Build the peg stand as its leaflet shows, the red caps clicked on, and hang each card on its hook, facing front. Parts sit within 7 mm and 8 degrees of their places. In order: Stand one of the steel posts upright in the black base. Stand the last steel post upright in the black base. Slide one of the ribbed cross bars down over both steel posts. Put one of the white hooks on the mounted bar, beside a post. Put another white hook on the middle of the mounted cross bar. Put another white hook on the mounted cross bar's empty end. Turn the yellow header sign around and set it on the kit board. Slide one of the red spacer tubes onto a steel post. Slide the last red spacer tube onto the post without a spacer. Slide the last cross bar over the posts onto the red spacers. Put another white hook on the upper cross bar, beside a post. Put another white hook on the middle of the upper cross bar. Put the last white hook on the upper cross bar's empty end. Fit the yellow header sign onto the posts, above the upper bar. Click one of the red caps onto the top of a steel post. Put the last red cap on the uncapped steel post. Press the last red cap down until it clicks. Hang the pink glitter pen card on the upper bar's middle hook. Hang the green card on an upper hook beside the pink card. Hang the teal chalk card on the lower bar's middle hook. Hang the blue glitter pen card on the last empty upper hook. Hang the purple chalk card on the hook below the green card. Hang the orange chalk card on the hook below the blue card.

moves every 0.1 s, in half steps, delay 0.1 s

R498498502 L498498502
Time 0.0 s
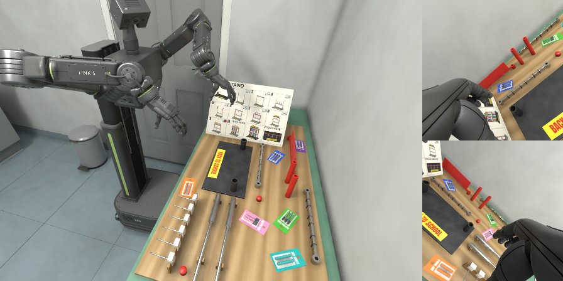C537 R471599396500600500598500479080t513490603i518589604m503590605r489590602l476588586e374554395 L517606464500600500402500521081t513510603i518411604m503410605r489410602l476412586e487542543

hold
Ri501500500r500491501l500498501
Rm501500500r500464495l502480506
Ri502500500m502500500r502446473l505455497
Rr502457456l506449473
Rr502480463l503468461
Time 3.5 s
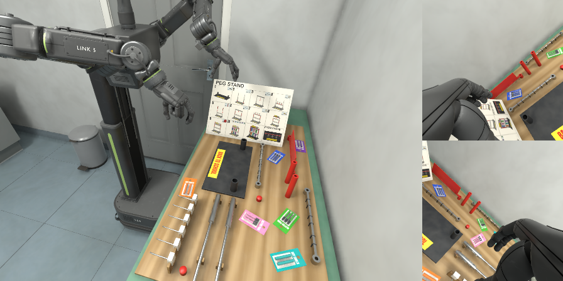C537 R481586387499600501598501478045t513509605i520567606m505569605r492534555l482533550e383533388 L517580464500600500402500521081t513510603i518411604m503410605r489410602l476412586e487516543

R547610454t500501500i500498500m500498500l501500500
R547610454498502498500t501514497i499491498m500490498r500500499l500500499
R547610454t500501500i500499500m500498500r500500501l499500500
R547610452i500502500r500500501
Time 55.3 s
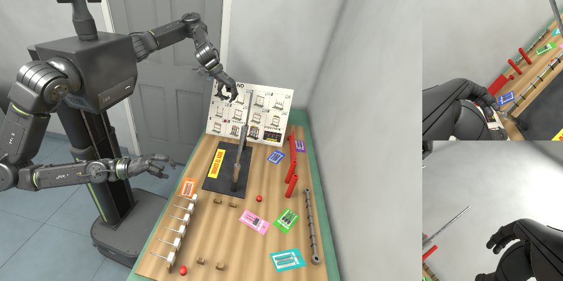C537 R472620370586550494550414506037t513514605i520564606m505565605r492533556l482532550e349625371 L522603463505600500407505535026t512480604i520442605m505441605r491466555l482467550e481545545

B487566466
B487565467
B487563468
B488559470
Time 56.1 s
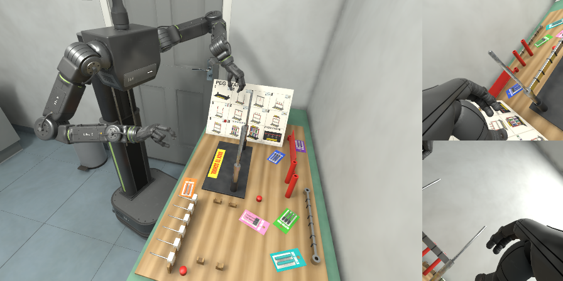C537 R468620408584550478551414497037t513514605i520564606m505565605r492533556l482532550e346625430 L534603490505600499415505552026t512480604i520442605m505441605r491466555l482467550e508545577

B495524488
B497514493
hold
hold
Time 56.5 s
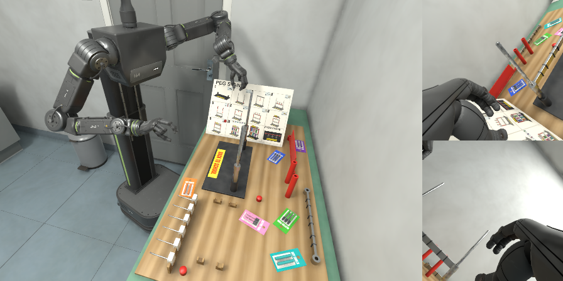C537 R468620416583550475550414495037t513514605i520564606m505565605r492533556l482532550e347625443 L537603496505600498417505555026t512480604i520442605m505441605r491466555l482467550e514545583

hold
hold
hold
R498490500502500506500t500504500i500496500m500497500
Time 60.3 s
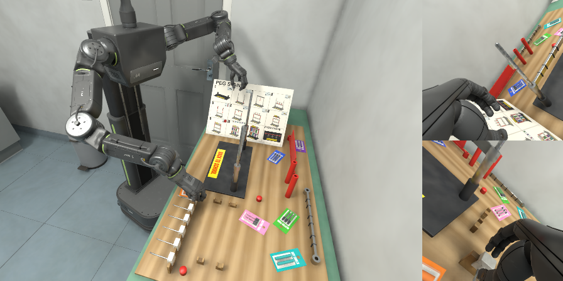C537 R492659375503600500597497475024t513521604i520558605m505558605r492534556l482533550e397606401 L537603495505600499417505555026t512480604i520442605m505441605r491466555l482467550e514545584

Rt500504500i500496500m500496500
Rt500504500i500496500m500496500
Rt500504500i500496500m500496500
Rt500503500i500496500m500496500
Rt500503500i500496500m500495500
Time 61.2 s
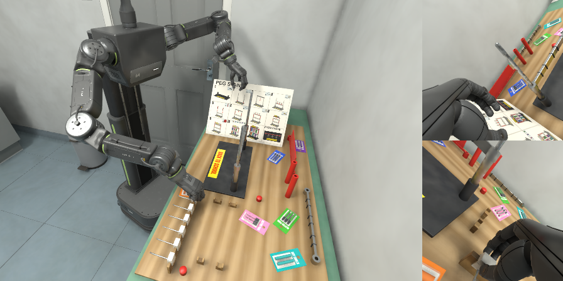C537 R492659375503600500597497475012t513526605i520550606m505551606r492534556l482533550e398606401 L537603495505600499417505555026t512480604i520442605m505441605r491466555l482467550e514545584

Rt502517494i498494497m499492496
Ri498493497m499492497
Ri499492497r500500498l500500498
Rt501514495r500500498
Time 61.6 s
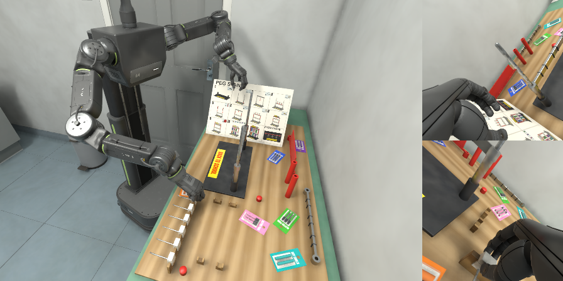C537 R492660375503600500597497475009t513529604i519551605m505551605r492534553l483533548e397606401 L537603495505600499417505555026t512480604i520442605m505441605r491466555l482467550e514545584

Rr500500498l500500498
Rr500500498l500500498
hold
Rr499500498l500501498
R498496502
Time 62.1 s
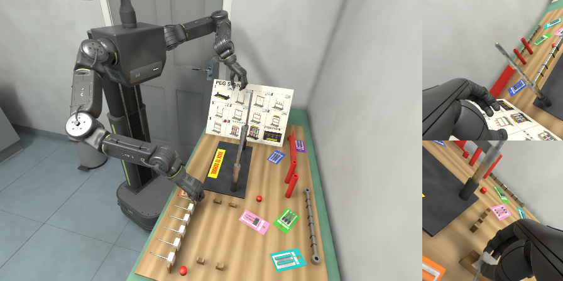C537 R492660375503600500597497475009t513529604i520551605m505551605r492534550l482533545e397606401 L537603495505600499417505555026t512480604i520442605m505441605r491466555l482467550e514545584

R498482502
R500464504r500501499l500501499
R505440512500500498500
R514422527500500496500
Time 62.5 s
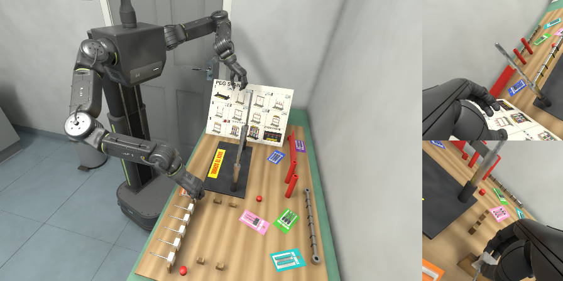C537 R492655375503600500597497475009t513528604i520551605m505551605r491535548l482535543e397604400 L537603495505600499417505555026t512480604i520442605m505441605r491466555l482467550e514545584

R532416554500502494500
R548422579499502490500m500492496r500501499
R561430596497502488500
R566438603497500486500
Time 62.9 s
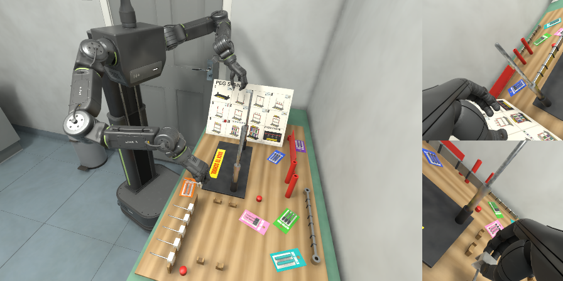C537 R498643384507600499596493474009t513528604i520551605m505550605r492535548l482535543e398603400 L537603495505600499417505555026t512480604i520442605m505441605r491466555l482467550e514545584

R568444607497500486500
R569448609497500484500
R569452611497502482500e563514531
R569454613497500482500
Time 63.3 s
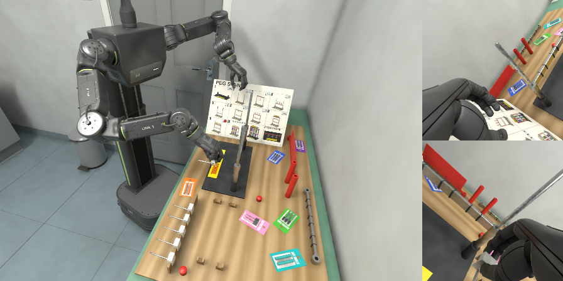C537 R511634402515599497595485474009t513528604i520551605m506550605r492536547l482535543e406605403 L537603495505600499417505555026t512480604i520442605m505441605r491466555l482467550e514545584

R569458613497500482500
R569460613495500482500
R571464613494500480500
R571468615494498478500
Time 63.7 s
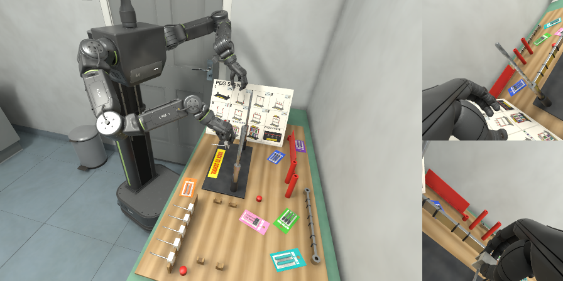C537 R523627421525597494593474474009t513528604i520550605m506550605r492536547l482535543e417608410 L537603495505600499417505555026t512480604i520442605m505441605r491466555l482467550e514545584

R569474615492498477500
R567482611492498477500e563512567
R555498596492498479500e551514562
R544514577494498480500e534516554
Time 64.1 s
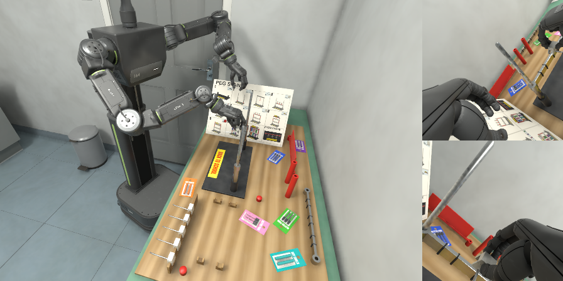C537 R536623440537592491589462476009t513528604i520550605m506550605r492536547l482535543e429611421 L537603495505600499417505555026t512480604i520442605m505441605r491466555l482467550e514545584

R526530548495498486500
R512534523
R500526506
hold
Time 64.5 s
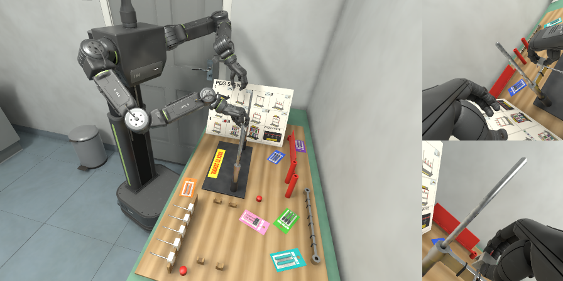C537 R541628448544589489586455478009t513528604i520550605m506550605r492536547l482535543e433614429 L537603495505600498417505555026t512480604i520442605m505441605r491466555l482467550e514545584

hold
hold
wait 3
R496498496
hold
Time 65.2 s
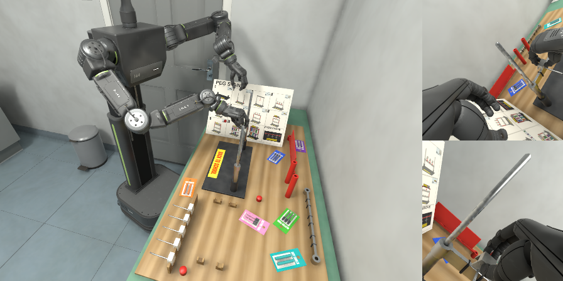C537 R541628448544589489586455478009t513528604i520550605m506550605r492536547l482535543e433614429 L537603495505600498417505555026t512480604i520442605m505441605r491466555l482467550e514545584

hold
R496498498
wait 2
R496500500500500498500t502514495
R494504502498502496500
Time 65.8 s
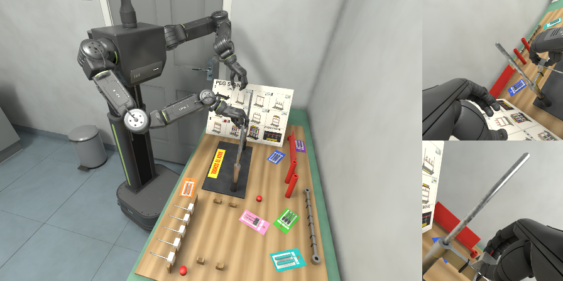C537 R541628448544589489586455478009t513528604i520550605m506550605r492536547l482535543e432614429 L537603495505600498417505555026t512480604i520442605m505441605r491466555l482467550e514545584

R494508502496502496500
R496510502
R500508500
R504504498500500502500
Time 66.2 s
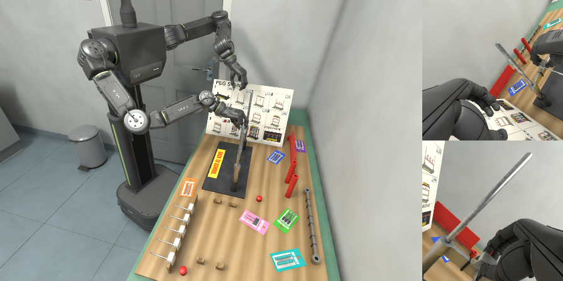C537 R540629448545588487586453478009t513528604i520551605m505550605r492536547l482535543e432615430 L537603495505600498417505555026t512480604i520442605m505441605r491466555l482467550e514545584

R508500497503500512500
R510496495506500524500
R512494495509500535500
R512494495511500539500
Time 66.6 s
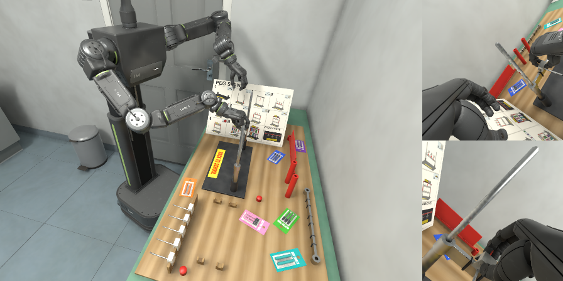C537 R542630448538592488589461477009t513528604i520550605m506550605r492536547l482535543e436612430 L537603495505600499417505555026t512480604i520442605m505441605r491466555l482467550e514545584

R512496497511500541500
R510498497511500537500
R508502497509500533500
R504508498506500530500
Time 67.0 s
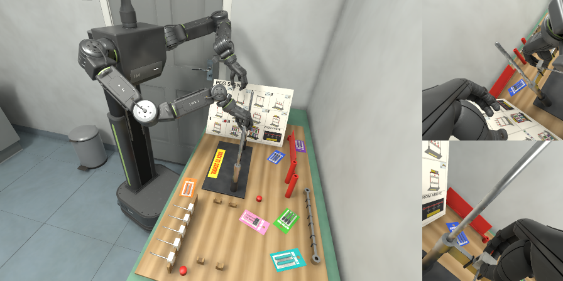C537 R544630448515599494596484476009t513528604i520550605m505550604r492536547l482535543e444604433 L537603495505600498417505555026t512480604i520442605m505441605r491466555l482467550e514545584

R502512498506500524500e531462512
R500516496505500518500m499494498e522468504
R500512498503500510500e514476501
R498510498e508488501
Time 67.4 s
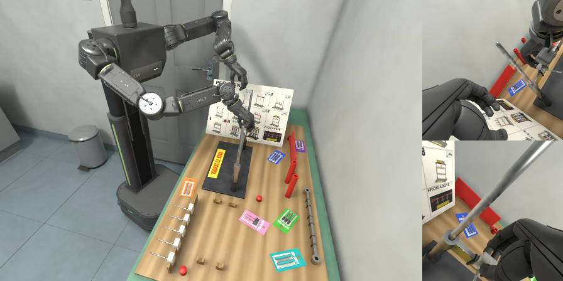C537 R544633447501600498597498475009t513528604i520550605m505550605r492536547l482535543e448599434 L537603495505600499417505555026t512480604i520442605m505441605r491466555l482467550e514545584

R496508500500500502500e506492502
hold
hold
hold
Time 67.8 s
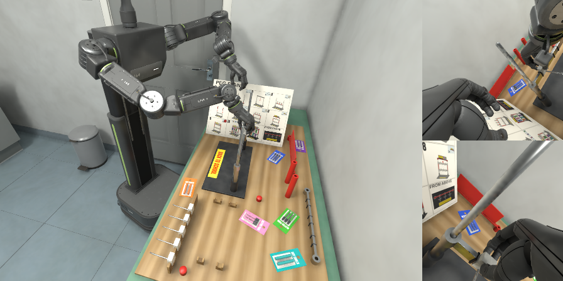C537 R544634447500600498597500475009t513528604i520550605m505550605r492536547l482535543e449598434 L537603495505600498417505555026t512480604i520442605m505441605r491466555l482467550e514545584

Rt501512496i499494498m500494498
Rt501505499i499498499m500498499
Rt500499500i500501500m500501500
Rt500499500i500501500m500501500
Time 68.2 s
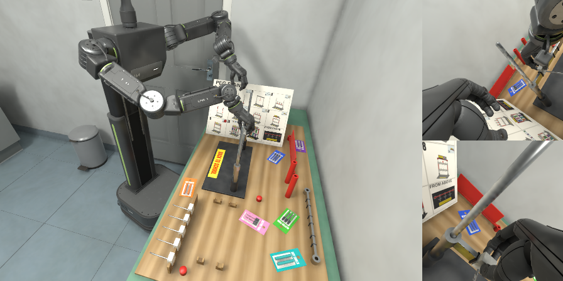C537 R544634447500600498597500475010t513528604i520550605m505550605r492536547l482535543e449598434 L537603495505600498417505555026t512480604i520442605m505441605r491466555l482467550e514545584

Rt500498500i500502500m500502500
Rt500498500i500502500m500502500
Rt500497500i500503500m500503500
Rm500503500r500500501l500500501
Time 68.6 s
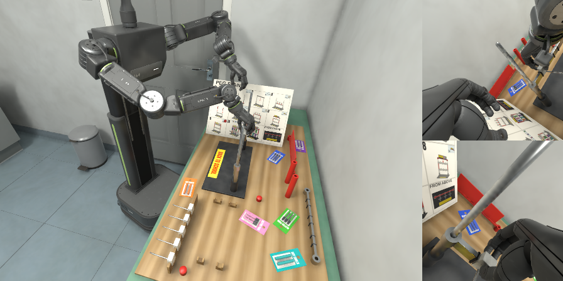C537 R544634447500600498597500475015t513525604i520553605m505553605r492536547l482535543e449598434 L537603495505600499417505555026t512480604i520442605m505441605r491466555l482467550e514545584

Rt500498500i500503500m500503500l501498502
Rt500498500r500499505l500498505
R496496498t500498500i500503500m500502500r500499504l500499503
R498484500t500495500i500505500m500504500l500500502
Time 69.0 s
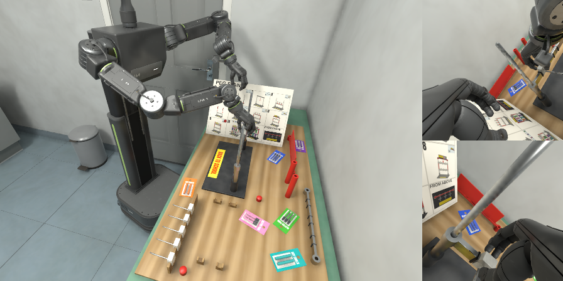C537 R544634447500600498597500475021t512522604i520556605m505556605r492535550l482533546e449598434 L537603495505600498417505555026t512480604i520442605m505441605r491466555l482467550e514545584

R496466500r500500502l500500501e507474485
R494442498500500498500l500500501e506456469
R485428491502500496500r500500502l500500501e498446452
R461440463503498490500r500500502l501500501e464472425
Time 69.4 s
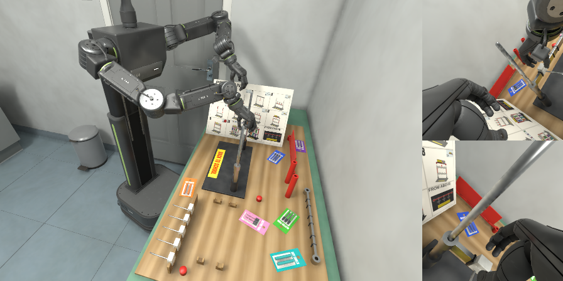C537 R544628447500600498597499475029t512518604i520561605m505560605r492535553l482533548e449592429 L537603495505600498417505555026t512480604i520442605m505441605r491466555l482467550e514545584

R433464433505496484500l501500501e426506403
R413494406504494480500l500500501e396530396
R408510393505494482500r500499501l500500501
R411522388503494486500
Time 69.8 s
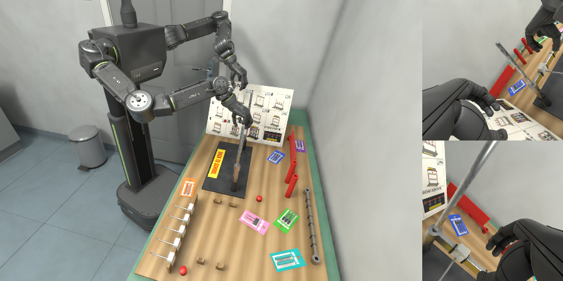C537 R534622436510599500597490477030t512518604i520561605m505560605r492534555l482533549e434595413 L537603495505600498417505555026t512480604i520442605m505441605r491466555l482467550e514545584

R417528386503496488500
R423532386503498492500
R425532385504498494500
R427534383
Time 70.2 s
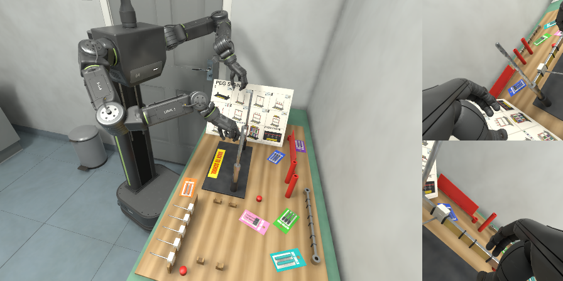C537 R521627417517598502596483479030t512518604i520561605m505560605r492534556l482533549e416598402 L537603495505600498417505555026t512480604i520442605m505441605r491466555l482467550e514545584

R429534383500500500500e421490466
R429538385500502504500e432484471
R431538385498504506500
R431540387499504508500
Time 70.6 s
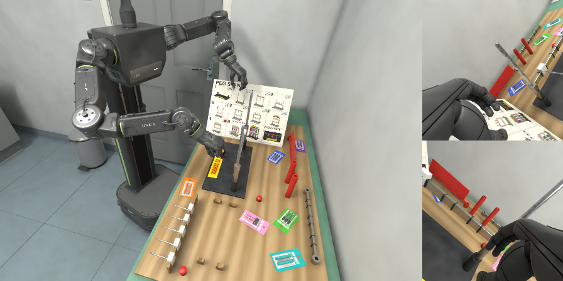C537 R511632400518598502596483480030t512518604i520561605m505560605r492534556l482533549e405597398 L537603495505600498417505555026t512480604i520442605m505441605r491466555l482467550e514545584

R433542387499504510500
R433544391499504512500
R434546395497504512500
R441544410497504512500
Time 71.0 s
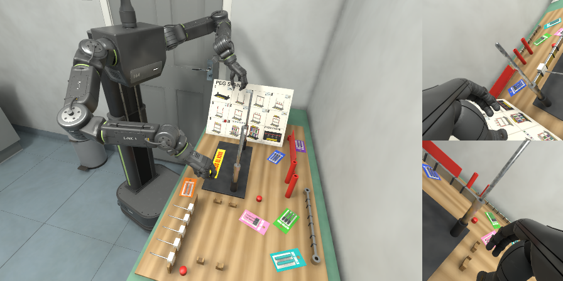C537 R499640380512599502597489478030t512518604i520561605m505560605r492534556l482533549e398594395 L537603495505600499417505555026t512480604i520442605m505441605r491466555l482467550e514545584

R448544426497506512500
R464540449499504512500
R475536468499504510500
R487522485
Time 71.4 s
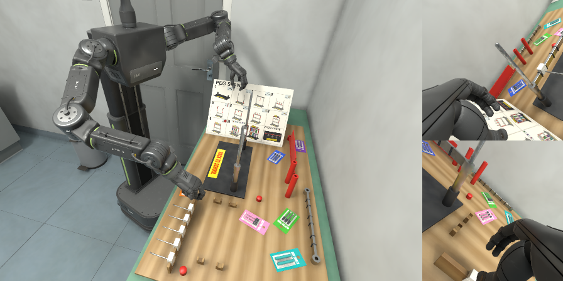C537 R490648366505600500597495475030t512518604i520561605m505560605r492534556l482533549e396594395 L537603495505600499417505555026t512480604i520442605m505441605r491466555l482467550e514545584

hold
R496502498
hold
hold
hold
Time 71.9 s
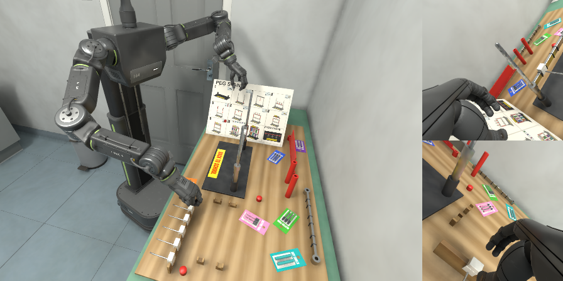C537 R489651364502600500597498474030t512518604i520561605m505560605r492534556l482533549e396595395 L537603495505600499417505555026t512480604i520442605m505441605r491466555l482467550e514545584

hold
hold
R500498504
hold
R500498504
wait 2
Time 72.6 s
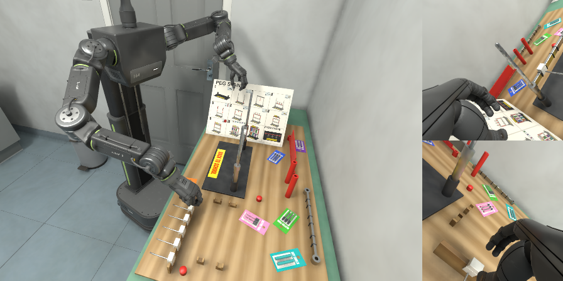C537 R489651364502600500597498474030t512518604i520561605m505560605r492534556l482533549e397595395 L537603495505600499417505555026t512480604i520442605m505441605r491466555l482467550e514545584

R500512504t500503500i500497500m500498500
R500528504498498498500t501504499i500499500
R500538504t500501500
R500536502t500502500i500500501m500499500
R500530502t501507499i499497500m500496499r500500498l500500499
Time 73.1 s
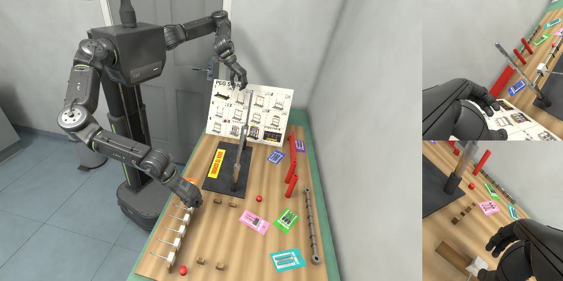C537 R489656364503600499597497475026t513520604i520560605m505558605r492534556l482533549e398597397 L537603495505600499417505555026t512480604i520442605m505441605r491466555l482467550e514545584

R500522502t500499500i500501500m500499500r500501500l500500501
R498512502t500505499i500497499m500497499r500500499l501500500
Rt499496501i501500500m500502500r500500501l500500501
Ri500499500
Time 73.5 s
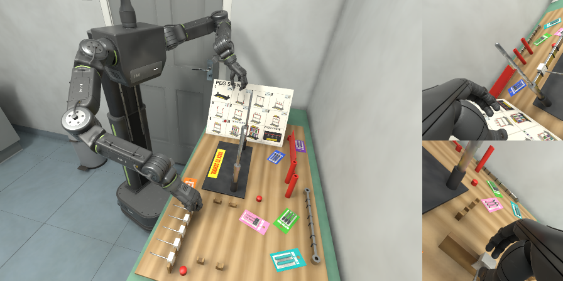C537 R490659364503600499597497475022t513523603i520559605m505556605r492534555l482533550e399599397 L537603495505600499417505555026t512480604i520442605m505441605r491466555l482467550e514545584

Rt500499501i500499501m500499501
Rt500504501i500496501m500496501
Ri500495500
Rt500505500i500493500m500495500
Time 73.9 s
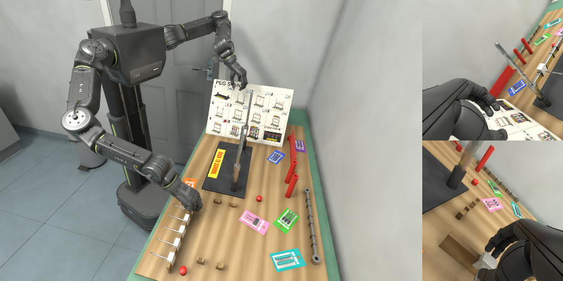C537 R489659364503600499597497475019t513524605i520556606m505555605r492534555l482533550e399599397 L537603495505600499417505555026t512480604i520442605m505441605r491466555l482467550e514545584

Rt500506500i500493500m500494500
Rt500506500i500494500
Rt500502499i500497499m500499499
Rt501508497i499495498m500496498r500500499l501500499
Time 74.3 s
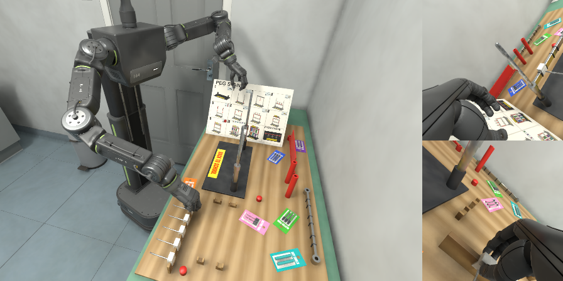C537 R490659364503600499597497475011t512527606i521551606m505551606r492534555l482533550e399599397 L537603495505600499417505555026t512480604i520442605m505441605r491466555l482467550e514545584

Rt501514494i498492496m500493496r500500497l501500498
Rt502517493i498490496m500492496
R498498502t502516494l501500498
Ri498491497r500500498l500500498
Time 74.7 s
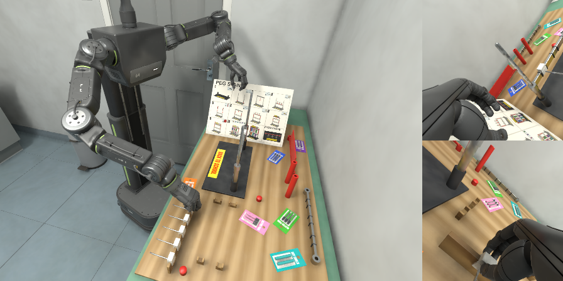C537 R490660364503600499597497475009t513528604i520550605m505551605r492534553l482533548e399599397 L537603495505600499417505555026t512480604i520442605m505441605r491466555l482467550e514545584

Rr500500498
Rr500500498l500500498
hold
Rr500500498l500501498
hold
R498490502
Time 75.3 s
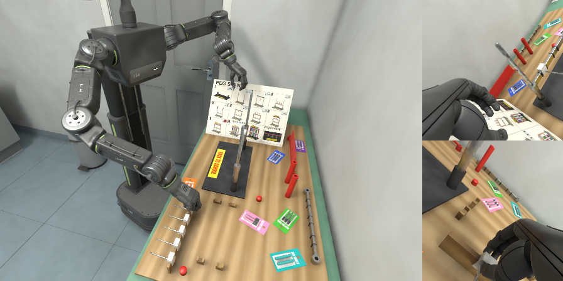C537 R490660364503600499597497475009t513528604i520550605m505551605r492534549l482534545e399599397 L537603495505600499417505555026t512480604i520442605m505441605r491466555l482467550e514545584

R498476502r500501498l500501498
R500456506e493478488
R505436516500502498500
R517426537500502494500
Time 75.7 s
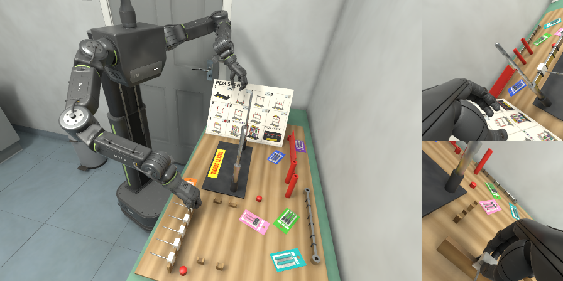C537 R490654365503600499597497475009t513528604i520550605m505551605r492534548l482535543e397596396 L537603495505600499417505555026t512480604i520442605m505441605r491466555l482467550e514545584

R533428564497504490500r499501499
R547436585497506488500
R556444598497506488500
R560450604497506486500
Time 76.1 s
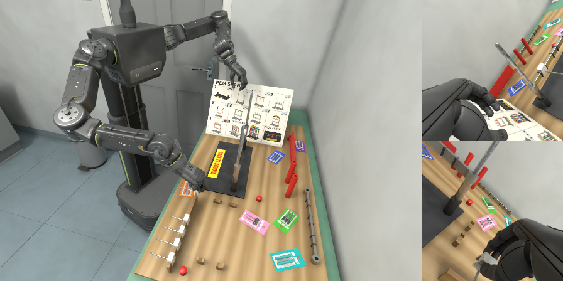C537 R497642377509600497596490472009t513528604i520550605m505551605r491535547l482535543e397595395 L537603495505600499417505555026t512480604i520442605m505441605r491466555l482467550e514545584

R560452604497504486500
R562454604495504484500
R564456601495502484500
R566456601495502484500e558516524
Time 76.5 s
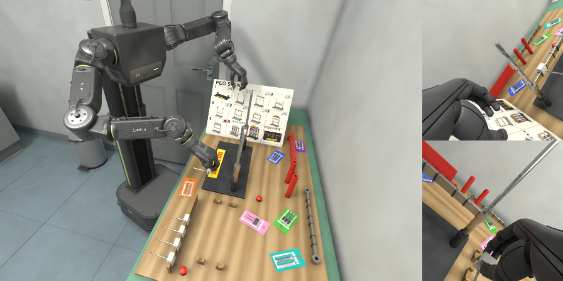C537 R508635394517598494594482470009t513528604i520550605m505551605r491535547l482535543e403598398 L537603495505600499417505555026t512480604i520442605m505441605r491466555l482467550e514545584

R566458601495500484500
R568458599495498482500
R570460599494496480500
R572462597494496478500
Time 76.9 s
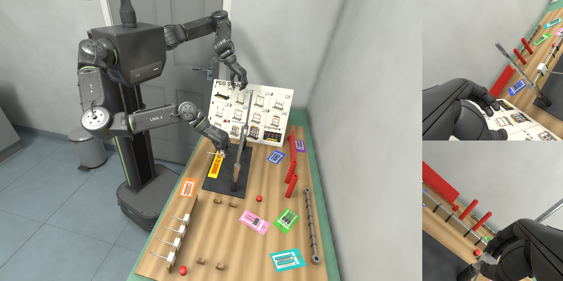C537 R519628409525596491592473471009t513528604i520550605m505551605r491535547l482535543e411600402 L537603495505600499417505555026t512480604i520442605m505441605r491466555l482467550e514545584

R571468595494494478500
R567480587494494478500
R558498572494492478500e545520543
R540514551494494480500e527520534
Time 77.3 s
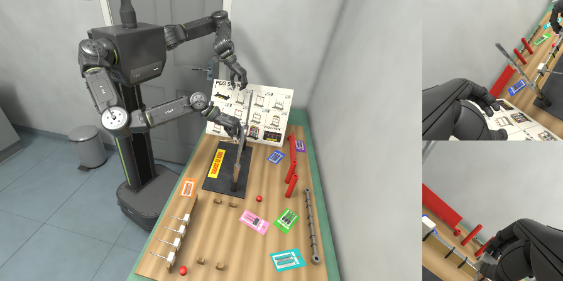C537 R533624426538592489588460475009t513528604i520550605m505550605r491535547l482535543e424605411 L537603495505600499417505555026t512480604i520442605m505441605r491466555l482467550e514545584

R520526527
R507526512
R498518502
hold
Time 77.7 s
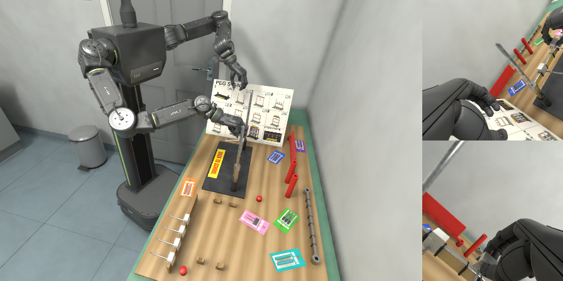C537 R536628430544589488586455478009t513528604i520550605m505550605r491535547l482535543e426607414 L537603495505600499417505555026t512480604i520442605m505441605r491466555l482467550e514545584

hold
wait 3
R496498498
R496498496
hold
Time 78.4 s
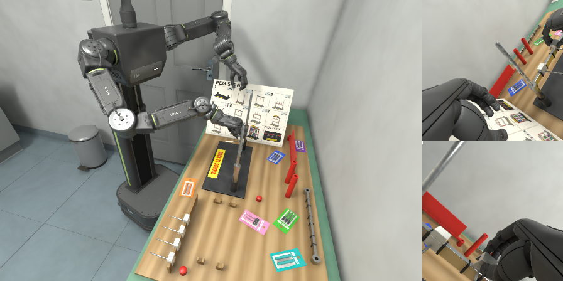C537 R536628430544589488586455478009t513528604i520550605m505550605r491535547l482535543e425607414 L537603495505600499417505555026t512480604i520442605m505441605r491466555l482467550e514545584

hold
hold
hold
R496502500500498496500
R494506502498496494500
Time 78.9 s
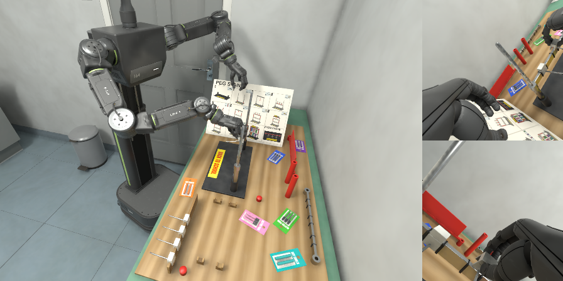C537 R536628429544589488586455478009t513528604i520550605m505550605r491535547l482535543e425607414 L537603495505600499417505555026t512480604i520442605m505441605r491466555l482467550e514545584

R494510500498498494500
R496512500
R502508498500500500500
R506502498502500504500
